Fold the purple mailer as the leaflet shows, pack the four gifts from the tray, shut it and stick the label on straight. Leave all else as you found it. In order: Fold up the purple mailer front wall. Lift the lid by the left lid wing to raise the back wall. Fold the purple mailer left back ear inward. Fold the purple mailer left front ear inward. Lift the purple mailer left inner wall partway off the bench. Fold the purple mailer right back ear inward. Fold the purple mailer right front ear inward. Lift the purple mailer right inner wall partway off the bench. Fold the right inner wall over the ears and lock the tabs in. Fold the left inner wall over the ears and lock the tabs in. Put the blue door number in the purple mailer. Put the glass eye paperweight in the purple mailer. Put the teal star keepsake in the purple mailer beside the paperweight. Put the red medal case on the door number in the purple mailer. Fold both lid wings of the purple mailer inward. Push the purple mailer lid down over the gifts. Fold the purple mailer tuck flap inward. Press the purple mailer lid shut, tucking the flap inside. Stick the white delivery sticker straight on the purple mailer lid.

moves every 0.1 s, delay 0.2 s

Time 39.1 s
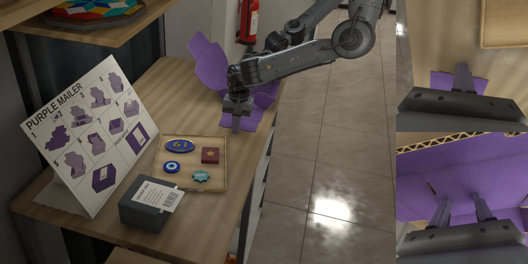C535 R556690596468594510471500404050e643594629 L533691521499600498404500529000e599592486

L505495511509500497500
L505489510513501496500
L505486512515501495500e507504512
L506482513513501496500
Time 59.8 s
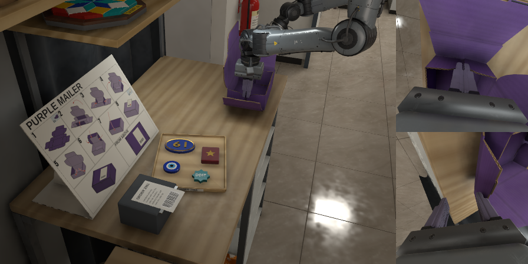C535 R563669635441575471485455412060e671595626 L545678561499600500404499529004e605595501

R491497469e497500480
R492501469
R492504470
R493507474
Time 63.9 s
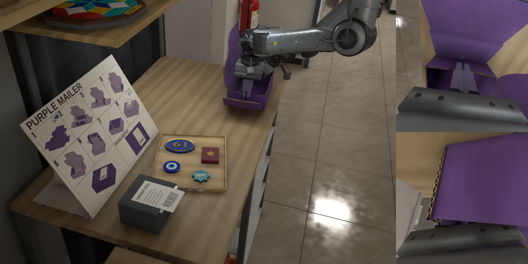C535 R554685613446574539464522409027e651595611 L546678561499600500404499529003e606595501

R502510499501501500496
R502510499501501501509
hold
hold
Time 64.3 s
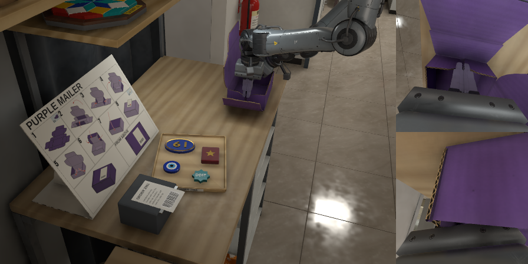C535 R554686613447575539464521409026e651595611 L546678561499600500404499529004e605595501

hold
hold
R501508499
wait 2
R501509499
R501510499
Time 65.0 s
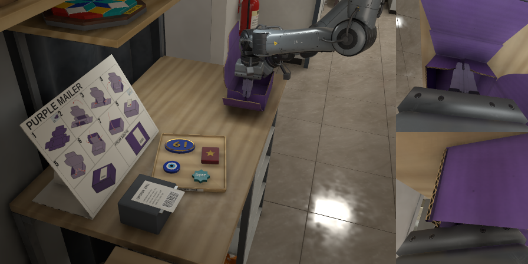C535 R554686613447576539464521409027e651595611 L546678561499600500404499529003e606595501

R501511499
R501511499
R501512499
R501512499
R501513499
R501513499
R501513499503501503509
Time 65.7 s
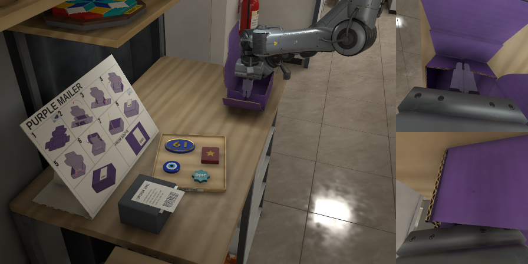C535 R555686612448576538465521409027e651595611 L546678561499600500404499529003e606595501

hold
R501513499
R501512500502501504509
hold
hold
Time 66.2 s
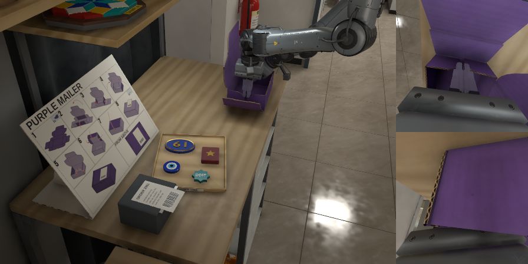C535 R555687612448576538465522409029e650595610 L546678561499600500404499529004e606595501

R500506498496499506490
R498502497490497507500 L503506497500499500540
R499502498488495507500 L501491495502493503540
R499502499489494507500 L499476491504486507540e523497483
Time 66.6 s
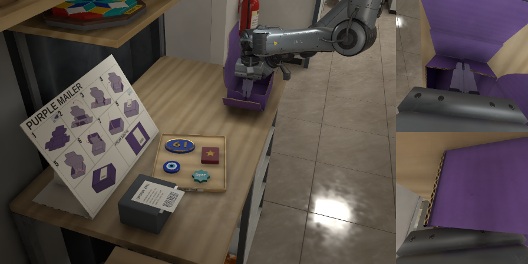C535 R554687612447577535465518408029e652595612 L546678561499600500404499529004e606595501

R501505499493495505489 L496474486507479507540e530496484
R501505500 L495481480510475505540
L493486477511474504540
L493487475510474504528
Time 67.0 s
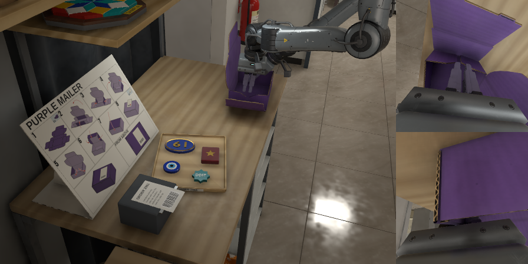C535 R553686610441578519470500405015e659596618 L545670557491599506401491509018e614595496

L492489475510474504500
L491492475510474504500
R502505502 L490495476511475501500
L489497476512476498500
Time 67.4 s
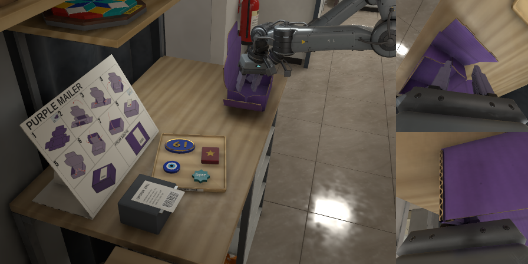C535 R553686610440578518471500404013e660596618 L541663545479596517408487463059e633592497

L489501477512476496500e503501542
L488505476513476495500e490503524
L487506475513476495500e482505505
L487506476513476494500e481505501
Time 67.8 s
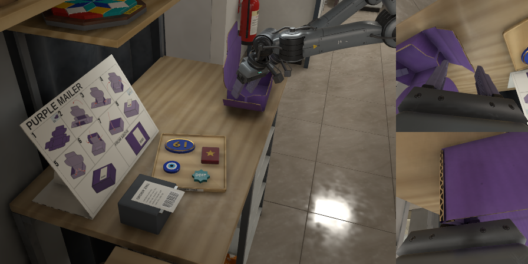C535 R553686610440578518471500404013e660596618 L537662536474594525426497433060e637592512

L488508479514476494500e482505505
L489513483514479496500e485504497
L494526493515488499500e485503488
L499535502514497501500e483503487
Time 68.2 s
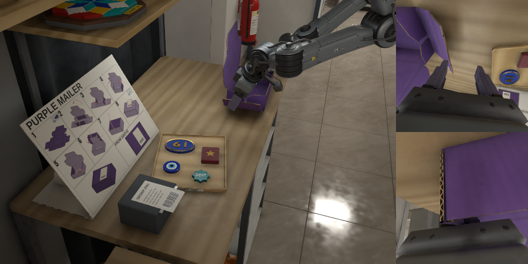C535 R553686610440578518471500404013e660596618 L531665526471589534456519412060e629594514

L502525504509501502500e488502493
hold
hold
hold
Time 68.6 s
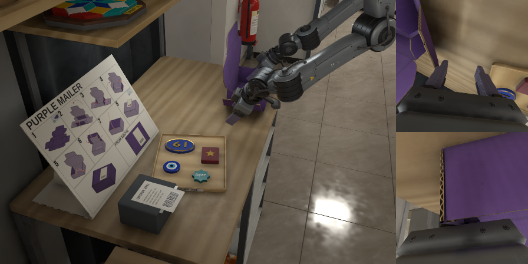C535 R553686610440578518471500404013e660596618 L530676525467581548464536414060e623595510

hold
hold
L501501500
hold
L501501499
L500501499
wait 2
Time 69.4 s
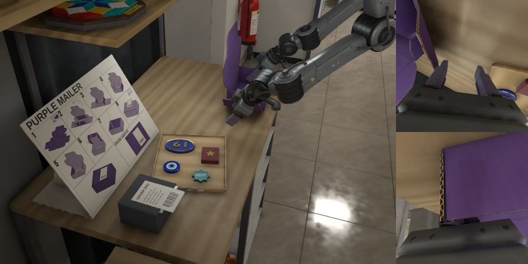C535 R553686610440578518471500404013e660596618 L530677525467581548464536414060e623595510

L504491512504500500500
L508483524507501501500
L510482529508502500500
L510484530507502499500
L509487531505501499500e510498506
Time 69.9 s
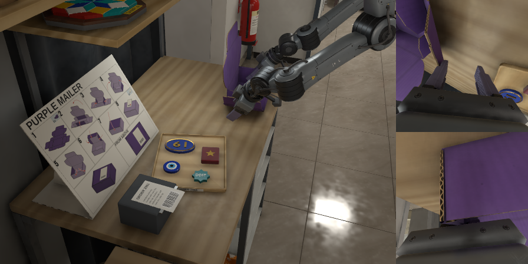C535 R553686610440578518471500404013e660596618 L531673530466578552463540416060e624595512

L510491532503501499500e514498497
L510494531502501500500e515497493
L511498531e514496493
L511502530e512497497
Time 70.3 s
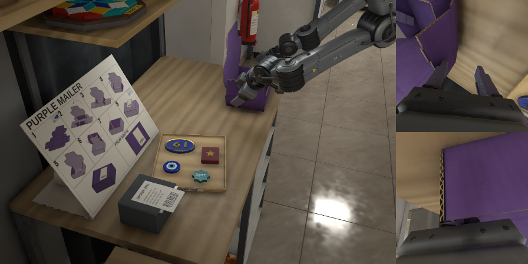C535 R553686610440578518471500404013e660596618 L536667546469574559462547421060e630594513

L510505528e509498496
L508509524e505499499
L507511519e503499504
L507510518e501499501
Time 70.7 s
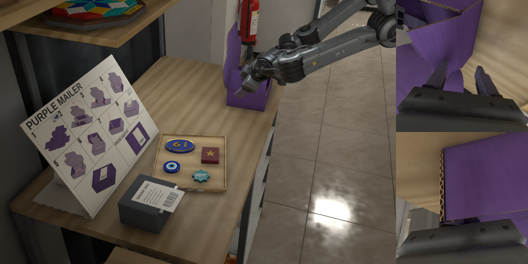C535 R553686610440578518471500404013e660596618 L540667558469574560462548421060e634593512

L506510517499500500497e500500496
L503512510494498502500e505499499
L501513505488497504492e509497504
L499513502486496505500e509497501
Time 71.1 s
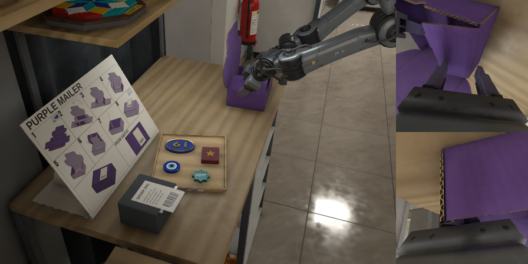C535 R553686610440578518471500404013e660596618 L542672565468574559462547421060e635592512

L499513501487495507495e505498496
L498514501487495509500e503499500
L498515501487495510495
L497515500488494511500
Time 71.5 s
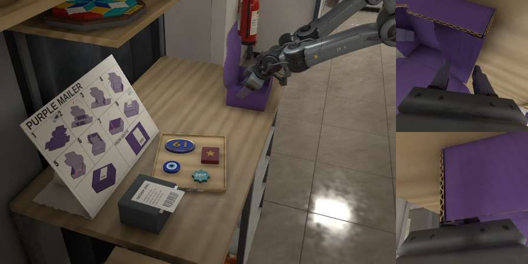C535 R553686611440578519470500404013e660596618 L541676566459581542464528411048e638591512

L498516501489495510497e493502509
L498514499492497508500e491503505
L499512500497498505496e493502504
L499508500499499503500
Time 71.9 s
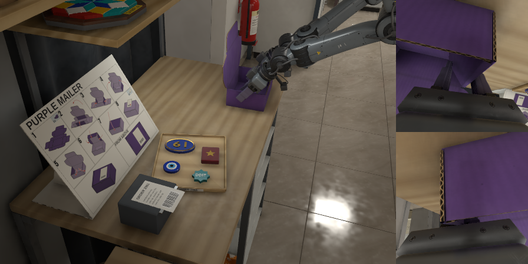C535 R553686611440577519470500405013e660596618 L540682566442578521469503405041e637591515

L500506500500500501490
L500504497501500499490
L500502498501500499490
L499502494500500500490
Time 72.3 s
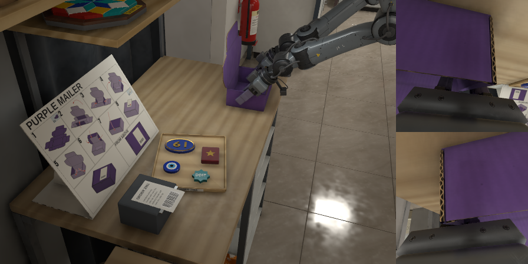C535 R553686611440577519470500405013e660596618 L539684565438576519470500404031e636592515

L498501493499500500490
L498500493498500500490
L499500493498499500490
L499501495497499500490
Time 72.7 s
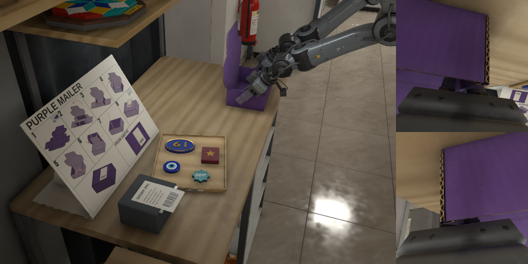C535 R553686611440577519470500404013e660596618 L539684564439576521470502405022e637592513

L499501496497499500491
hold
L499501497
hold
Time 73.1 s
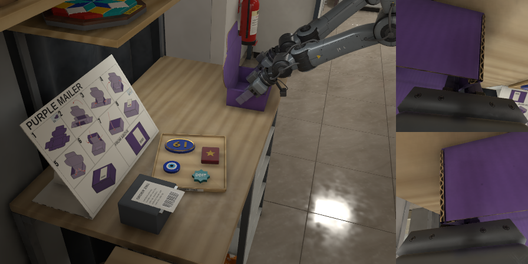C535 R553686611440577519471500404013e660596618 L539684563439576521470502405016e637592513

L499501497497500501509
L499501496492498503500
L498502495487495504500e494502513
L499503495484494505500e488503514
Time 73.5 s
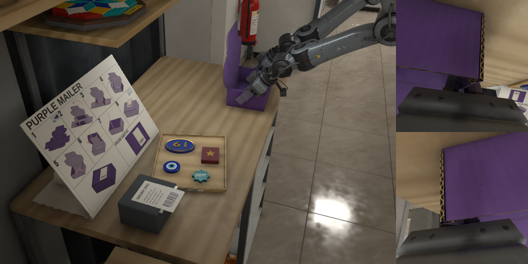C535 R553686611440577519471500404013e660596618 L539684563439577520470501404016e637592514

L499505495485494505510e484503516
L500506497491496504506e487502512
L500506499e493502507
L501508499499499500500
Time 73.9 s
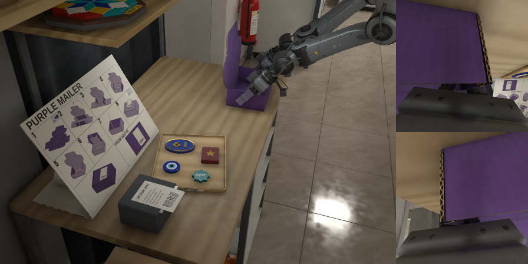C535 R553686611440577519471500404013e660596618 L539685561433574500478480405026e632593519

L502510500
L502510500500499501496
L502511500500499501509
L502512500
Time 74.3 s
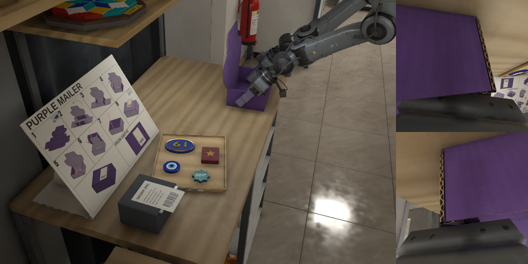C535 R553686611440577519471500404013e660596618 L539686561434575498478478405027e631593519

L502513500
hold
L501511500
hold
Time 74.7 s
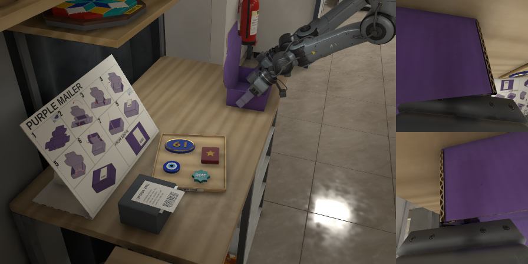C535 R553686611440577519471500404013e660596619 L539687561435576498478479405027e631593520

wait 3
R502505500500500501521 L501510500500500505510
L501510500500500505507
hold
hold
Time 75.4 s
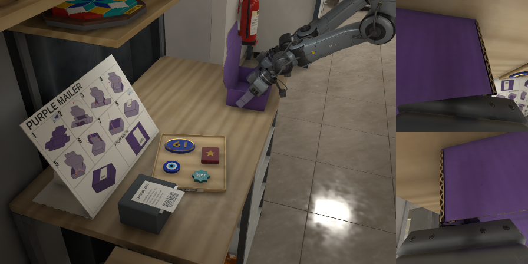C535 R553686611440577519471500404013e660596619 L539687561435576498478478405027e631593520

hold
L501511500501499504500
R507494499500501500500 L506501500504500502500
R516475496500500498500 L515482499509502498500
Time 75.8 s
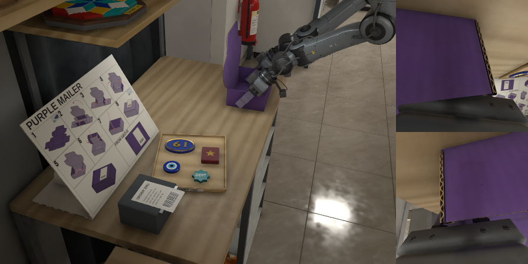C535 R553686611440578518471500404034e660596619 L539687561435576497478478405034e631593520

R523461494500499496516 L520464496512503495540
R523460495499497494500 L518455495513503493540
R519467502501492492500 L507461486509503490540
R518477509504486490500 L494474471502502487540
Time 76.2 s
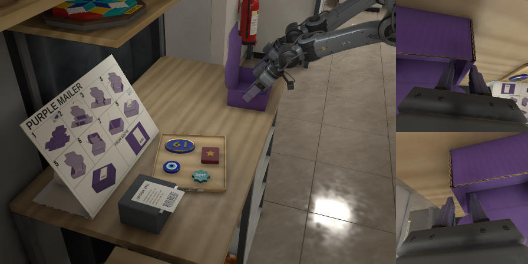C535 R562672608445582516473501404034e672595621 L547674560443581512473495404038e643589508

R516485513505481490500 L480485462497501487537
R516488515506480489500 L473492460496500487500
R517488516506480488500 L469497462497499490500
R516487515505480489500 L465500464499497496500
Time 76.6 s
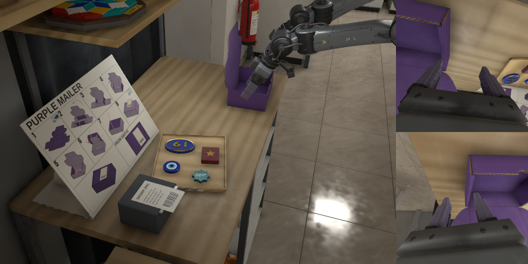C535 R569665613454588510496509400050e677594629 L542666547458590513471500404088e643589502

R518488515505480489500 L464503466500497500500
R518489516506480488500 L463505468500497500500
R517488516506481488500 L461506468500497500500
R517487516505481488500 L460506469500497501500
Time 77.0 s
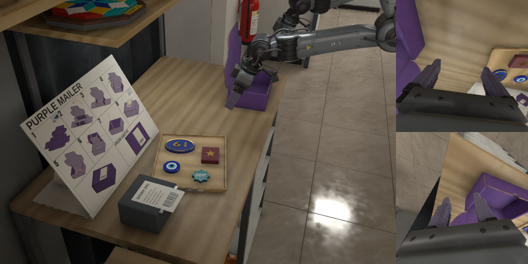C535 R577659620467594506528516405050e681592637 L527667531464593510475500403089e633593504

R514491511504485491500 L462506469500497501500
R506497505502493496500 L461505468500497501500
L460505469500497500500
L461506469500497500500
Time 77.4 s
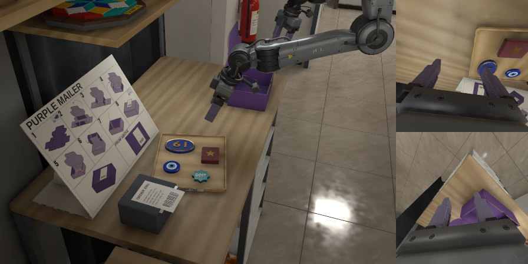C535 R583654625480598506553516417050e683592636 L509669517463592508479500402089e619596506

L462506469500496501500
L462506469499496501500
L470504476
L486501488500499500500
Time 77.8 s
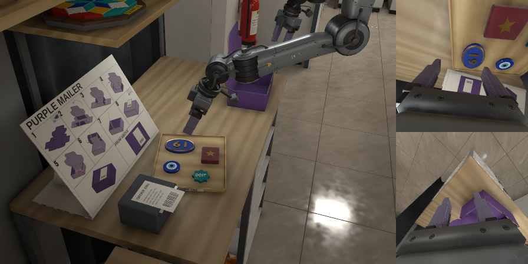C535 R583654625480598506553516417050e683592636 L492672503462592506485501401089e601596504

hold
hold
hold
hold
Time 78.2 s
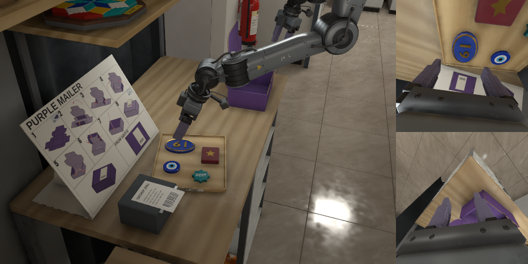C535 R583654626480598506553516417050e683592636 L486673498462592506486500401089e593594502

R500500500 L499520500500499500500
L499538499500498500500
L500536499500498500500
L500526499
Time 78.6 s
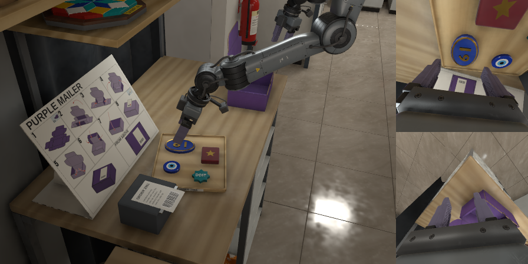C535 R583654625480598506553516417050e683592636 L486679498462592505487500401089e591594502

L500514500
hold
hold
L500500500500500500495
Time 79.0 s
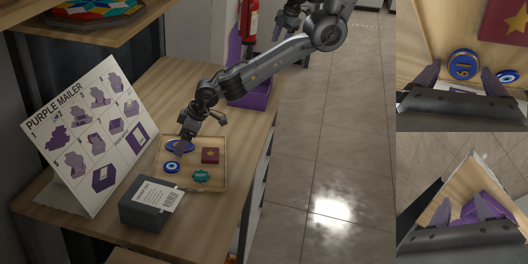C535 R583654625480598506553516417050e683592636 L486688498461592505488500401089e585592501

hold
hold
hold
L500500500500500500495
hold
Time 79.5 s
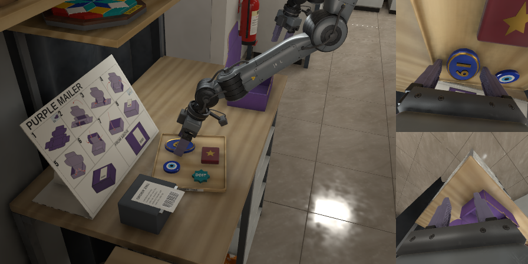C535 R583654625480598506553516417050e683592636 L486688498461592505488500401084e585592501

L500500500500500500495
hold
L500500500500500500495
hold
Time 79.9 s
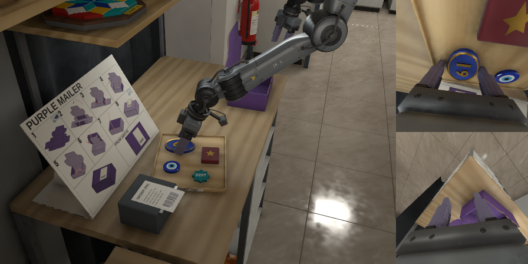C535 R583654625480598506553516417050e683592636 L486688498461592505488500401074e585592501

L500500500500500500495
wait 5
L499499500
hold
hold
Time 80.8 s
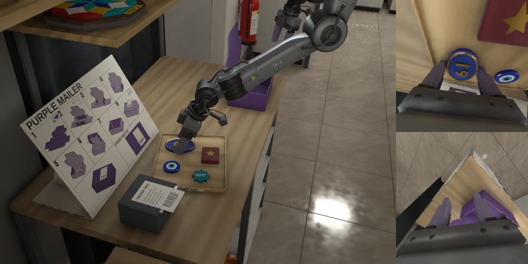C535 R583654625480598506553516417050e683592636 L486688498461592505488500401069e585592501

hold
L500477501
L502456502
L514456510
L526466520500502500500
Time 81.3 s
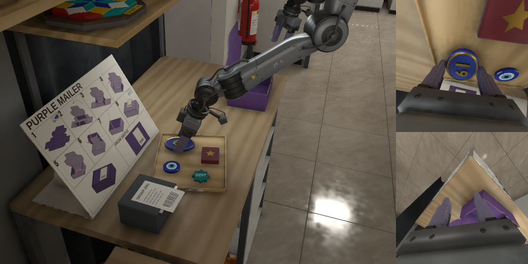C535 R583654626480598506553516417050e683592636 L486681498461592505488500401069e591594502

L536480528500503500500
L541491531500502500500e544503511
L543496533500503500500
L543498534500503500500
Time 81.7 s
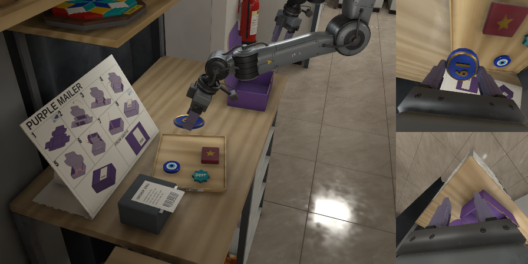C535 R583654625480598506553516417050e683592636 L495668505461592505486500401069e604596504

L542498532500503500500
L542497533500503499500
L543496533500503499500
L542496533500502500500
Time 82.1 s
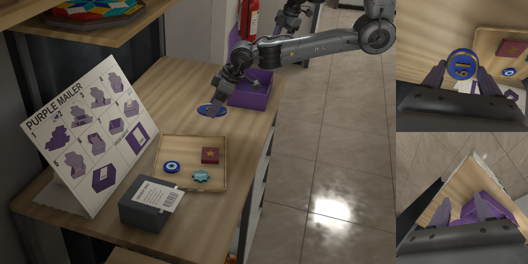C535 R583654625480598506553516417050e683592636 L514667520461592507482500402069e623595506

L539498535500502500500
L535498539501503500500
L529498543501503500500
L523499546500502500500
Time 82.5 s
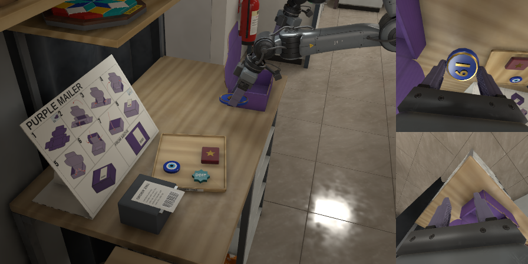C535 R583654625480598506553516417050e683592636 L533665535462592508479500402069e636591503

L516500550500502500500
L511501552500502500500
L509502552500502500500
L508506549
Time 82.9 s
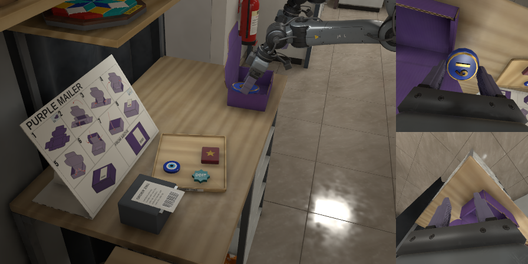C535 R583654625480598506553516417050e683592636 L544665559462592510474500403069e634592506

L506524534500501499500
L503540517
R500500499 L501542505
L500536500
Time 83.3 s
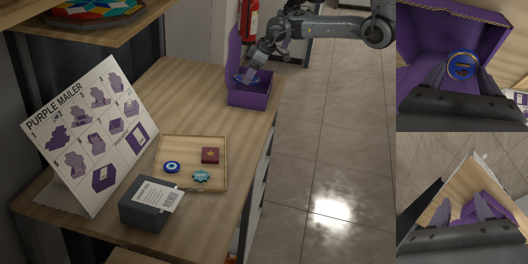C535 R583654626480598507553516417050e683592636 L546672577463592510473500404069e628594516

L500528499
L500520499
L500510499
hold
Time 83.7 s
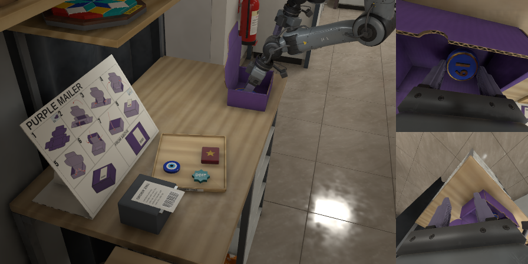C535 R583654625480598507553516417050e683592636 L547686578463592511473500404069e626594519

hold
hold
L500500500500500501511
hold
hold
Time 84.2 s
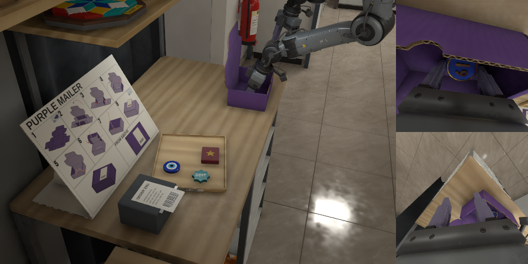C535 R583654625480598506553516417050e683592636 L547689577463592511473501404069e625594520

hold
hold
hold
L500496500
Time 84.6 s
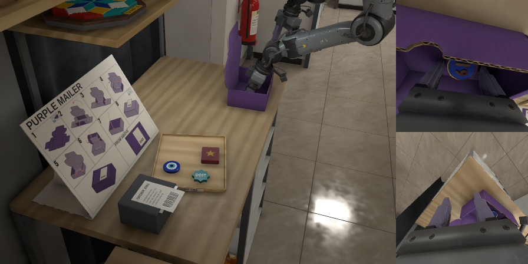C535 R583654625480598506553516417050e683592636 L547689577462592511473500404080e625594520

L500478500
L500459499500500500495
L499451497
L498453493
